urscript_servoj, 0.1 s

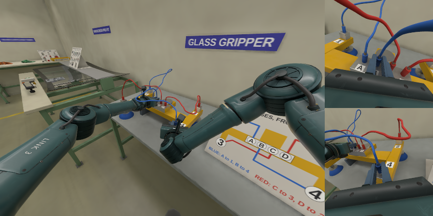R joints 109 2 -131 109 -152 88 136, 539 -24 176, 96 -9 -26, -10 -99 -1, 15. L joints 85 13 -113 37 -112 -4 37, 808 106 174, 88 -41 -25, -42 -91 -1, 15. Torso joints 371. Base. Camera 117 7 522, 85 7 -52, 8 -100 0
servoj([1.9034, 0.0351, -2.2918, 1.9081, -2.6541, 1.5375, 2.3660]) # right
rq_move(221) # right
servoj([1.4858, 0.2287, -1.9690, 0.6466, -1.9522, -0.0722, 0.6503]) # left
rq_move(221) # left
set_torso([0.371])
set_base([0.000, 0.000, 0.0000])

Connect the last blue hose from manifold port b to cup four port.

servoj([1.8881, 0.0333, -2.2953, 1.8982, -2.6565, 1.5309, 2.3649]) # right
rq_move(255) # right
servoj([1.4807, 0.1934, -2.0566, 0.5932, -1.9514, -0.1103, 0.7280]) # left
rq_move(255) # left
set_base([0.000, 0.000, -0.0002])
